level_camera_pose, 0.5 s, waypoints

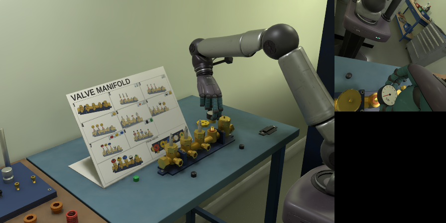R 155 501 1177, 0 100 0, 24 0 -97, 37, tips 15 20 124, 24 71 125, 6 71 125, -10 42 56, -22 42 51. Base. Camera 632, 0 38 92, 100 1 0
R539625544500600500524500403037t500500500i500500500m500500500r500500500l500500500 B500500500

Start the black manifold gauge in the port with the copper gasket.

R538628544500600500525500403022t501517497i499491498m500492497r501499501l501499500
